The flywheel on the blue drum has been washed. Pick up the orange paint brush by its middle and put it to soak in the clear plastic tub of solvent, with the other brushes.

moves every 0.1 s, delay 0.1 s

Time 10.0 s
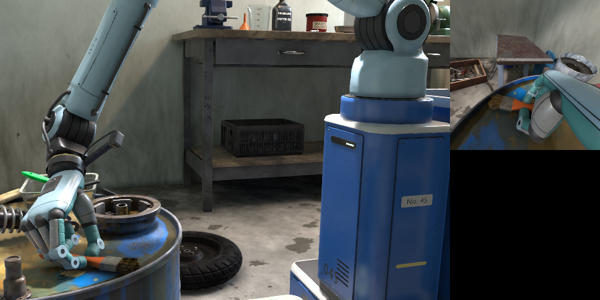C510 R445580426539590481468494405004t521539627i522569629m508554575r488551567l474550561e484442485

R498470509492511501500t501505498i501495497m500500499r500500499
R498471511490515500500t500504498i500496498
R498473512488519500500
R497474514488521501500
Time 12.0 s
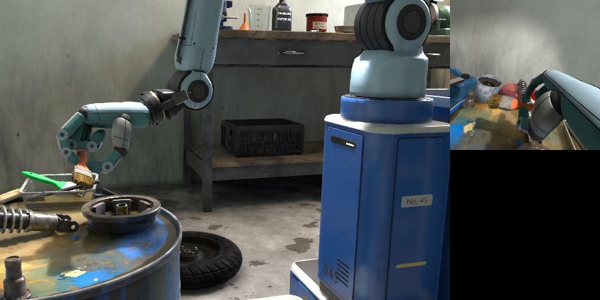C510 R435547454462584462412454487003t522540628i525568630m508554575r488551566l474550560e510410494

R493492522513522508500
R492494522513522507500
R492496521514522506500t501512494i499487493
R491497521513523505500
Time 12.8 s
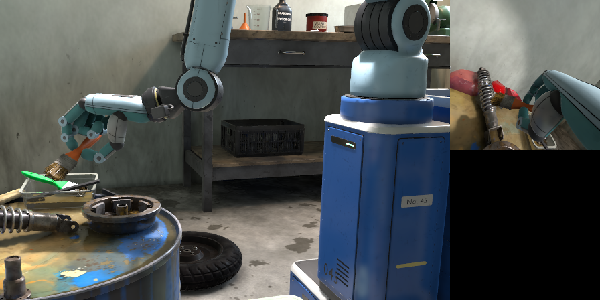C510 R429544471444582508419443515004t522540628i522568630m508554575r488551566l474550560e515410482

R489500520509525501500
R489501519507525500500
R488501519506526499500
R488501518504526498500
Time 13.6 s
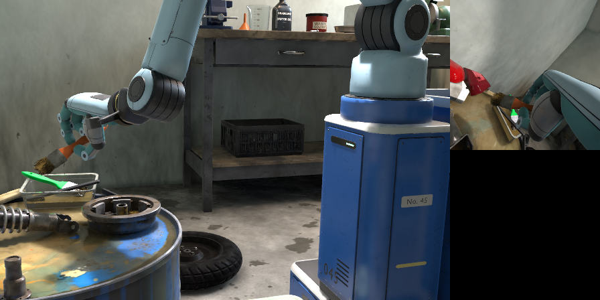C510 R424545486462581545435442550004t522540628i522568630m508554575r488551566l474550560e509417472

R488502518495525495500
R488503518493524495500
R489503519492524494500
R489503520491523494500
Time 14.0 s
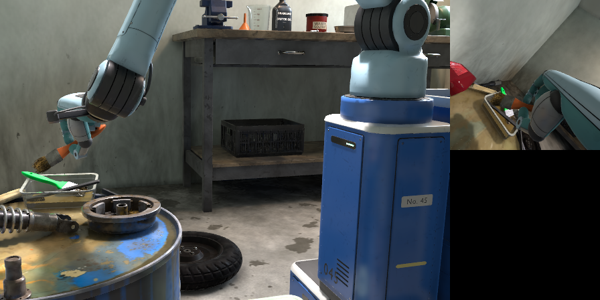C510 R421546493480585548449449569004t522540628i522568630m508554575r488551566l474550560e504420473

R489503520489523493500
R490504520488522493500
R490504520488521494500
R490505520488519495500
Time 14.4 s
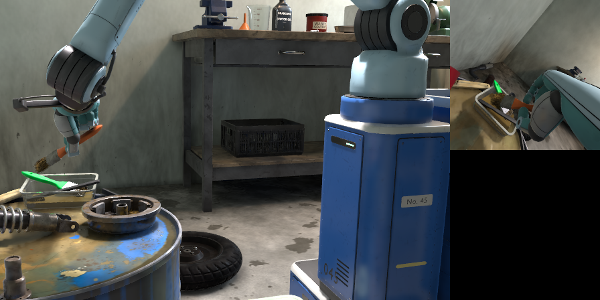C510 R419548499497591540465461585004t522540628i522568630m508554575r488551566l474550560e499422478

R491506521489516495500
R491507521491513496500
R492508520493510497500
R494508516496507499500
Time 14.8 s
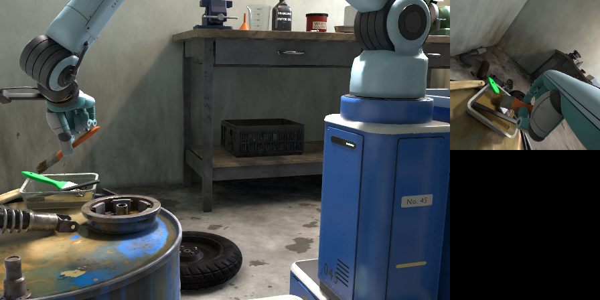C510 R416550505508595529479473594004t522540628i522568630m508554575r488551566l474550560e494424484

R496505510
hold
hold
hold
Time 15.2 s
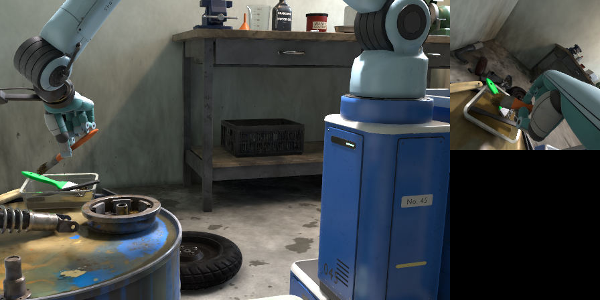C510 R415552508510596526484476596004t522540628i522568630m508554575r488551566l474550560e491426487

hold
R498506502
R496512503500499501500
R494519505
R493523505499498501500
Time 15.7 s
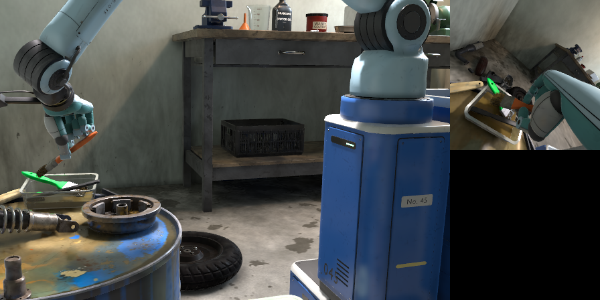C510 R415554508509596526483475596004t522540628i522568630m508554575r488551566l474550560e491427488

R493524505
R494525504499498501500
R496522503
R497519502500499502500
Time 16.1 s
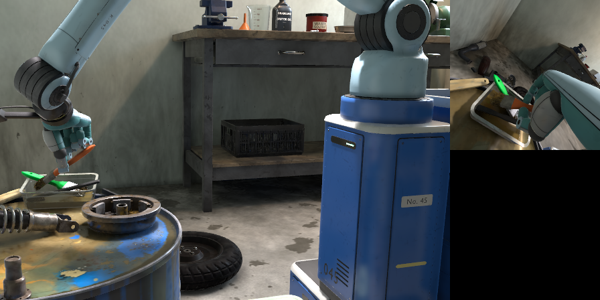C510 R412562510508596526482476595004t522540628i522568630m508554575r488551566l474550560e488432488

R499515500500500502500
R501513499499500503500
R502510497497501505500
R503508496495501506500
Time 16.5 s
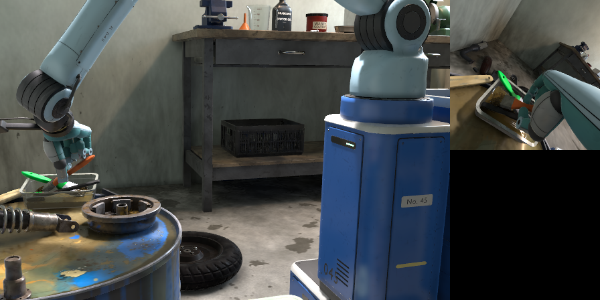C510 R412567510506597525482476595004t522540628i522568630m508554575r488551566l474550560e486436488

R504507495493502507500
R505507495492503508500
R505506495492503507500
R504505496493503506500
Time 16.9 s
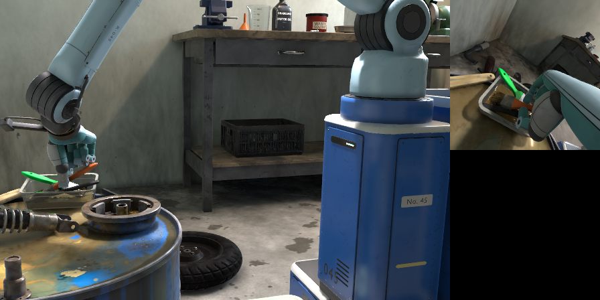C510 R413569508499598518486482597004t522540628i522568630m508554575r488551566l474550560e487435488

hold
R502502499
hold
R500500500499500500500t500512494i503487492
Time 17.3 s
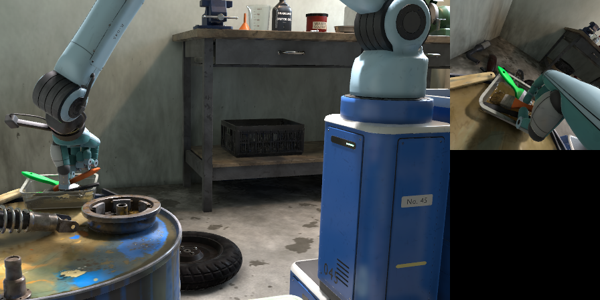C510 R413570507495599514489486598004t522540628i522568630m508554575r488551566l474550560e488433489

hold
hold
hold
hold
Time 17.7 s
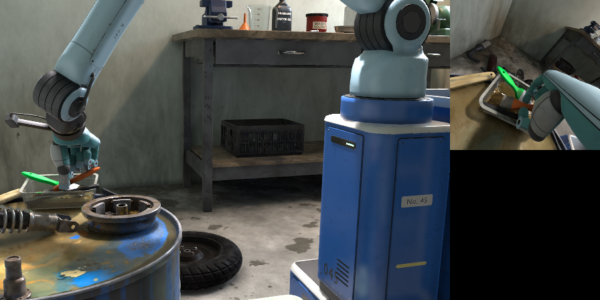C510 R413570507495599513489487598004t522540628i523568630m508554575r488551566l474550560e489433489

hold
hold
hold
hold
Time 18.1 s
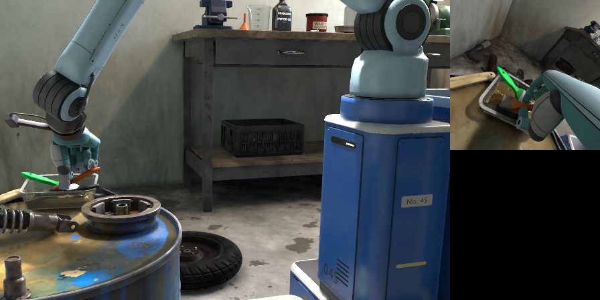C510 R413570507495599513489487598004t521540628i523568630m508554575r488551566l474550560e488433489

hold
hold
hold
hold
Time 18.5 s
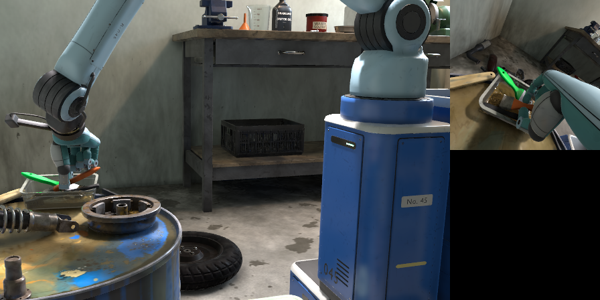C510 R413570507495599513489487598004t521540628i523568630m508554575r488551566l474550560e488433489

hold
hold
hold
hold
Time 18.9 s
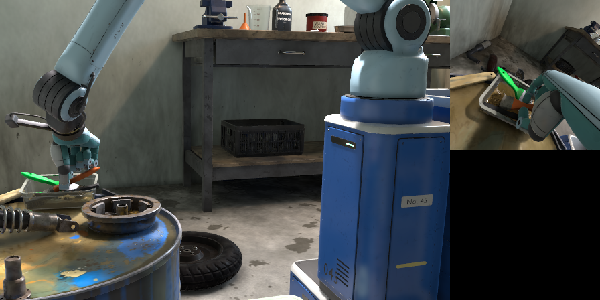C510 R413570507495599513489487598004t521540628i523568630m508554575r488551566l474550560e488433489

hold
hold
hold
hold
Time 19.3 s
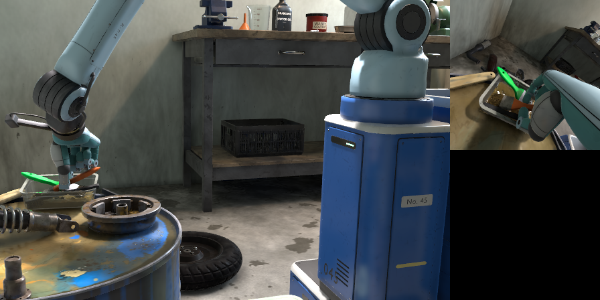C510 R413570507495599513489487598004t521540628i523568630m508554575r488551566l474550560e488433489

hold
hold
hold
hold
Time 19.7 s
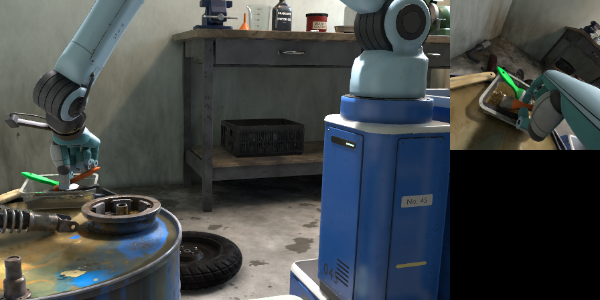C510 R413570507495599513489487598004t521540628i523568630m508554575r488551566l474550560e488433489

hold
hold
hold
hold
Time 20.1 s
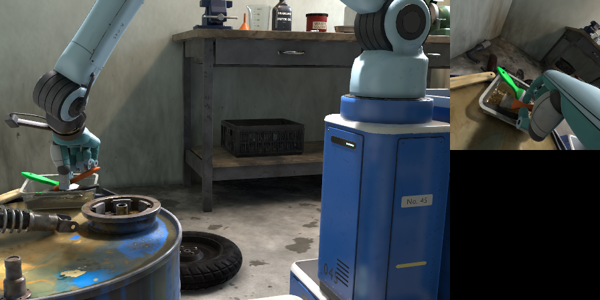C510 R413570507495599513489487598004t521540628i523568630m508554575r488551566l474550560e488433489

hold
hold
hold
hold
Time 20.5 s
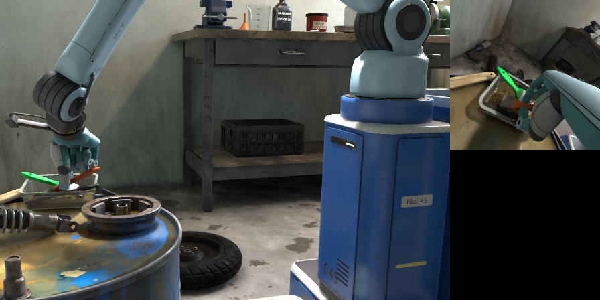C510 R413570507495599513489487598004t521540628i523568630m508554575r488551566l474550560e488433489

hold
hold
hold
hold
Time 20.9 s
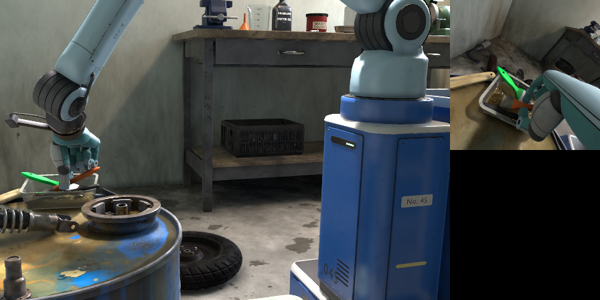C510 R413570507495599513489487598004t521540628i523568630m508554575r488551566l474550560e488433489

hold
hold
hold
hold
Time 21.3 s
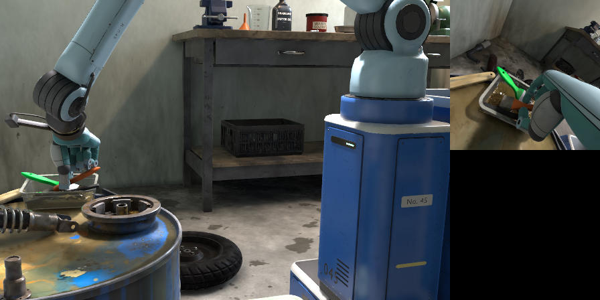C510 R413570507495599513489487598004t521540628i523568630m508554575r488551566l474550560e488433489

hold
hold
Rt501510495i501488493
Rt500504498i500495497
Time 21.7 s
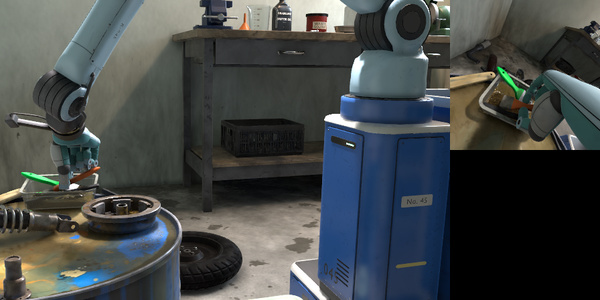C510 R413570507495599513489487598004t521540628i523568630m508554575r488551566l474550560e488433489

Rt500499500i501500500
Ri501501500
Rt500499500
Ri500502500
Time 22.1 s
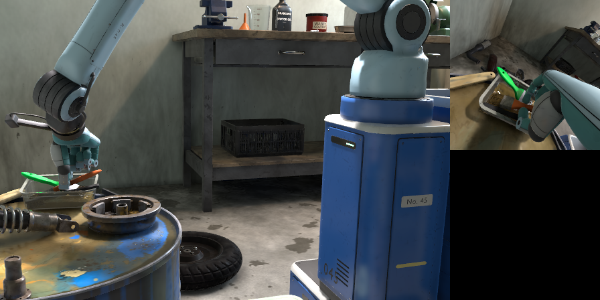C510 R413570507495599513489487598005t521539628i524569630m508554575r488551566l474550560e488433489

Rt500497500i499505500m500499504r500498503l501498502
Rt499494500i498508500m500499507r500499504l500499504
Rt499496500m500500507r500498508l501497505
Rt499499500i498503499m500500507l501499506
